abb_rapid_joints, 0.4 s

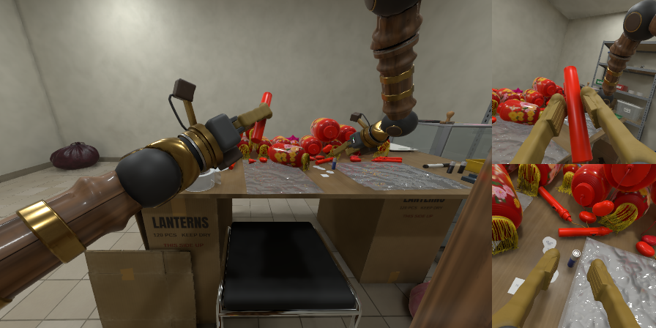R joints 128 44 -58 95 131 -52 44, 315 -769 88, 66 -49 -57, -60 -80 0, 36. L joints 49 -9 108 78 -18 -17 96, 365 -321 226, -2 -94 33, -86 19 48, 18. Torso joints 275. Head -46 18. Camera 152 -67 241, 66 -68 -32, -72 -70 1
T_ROB_R: MoveAbsJ [128.5,44.2,-57.7,94.5,130.7,-52.1,44.2], vmax, fine, tool0;
T_ROB_R: g_MoveTo 36.5;
T_ROB_L: MoveAbsJ [49.1,-9.4,108.3,78.4,-17.7,-16.8,95.6], vmax, fine, tool0;
T_ROB_L: g_MoveTo 18.4;
Set_torso [274.6];
Set_head [-45.9,17.8];

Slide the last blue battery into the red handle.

T_ROB_R: MoveAbsJ [121.6,49.4,-49.1,82.8,130.2,-46.3,45.9], vmax, fine, tool0;
T_ROB_L: MoveAbsJ [49.1,-9.4,108.3,78.5,-17.7,-16.8,95.6], vmax, fine, tool0;
T_ROB_L: g_MoveTo 8.1;
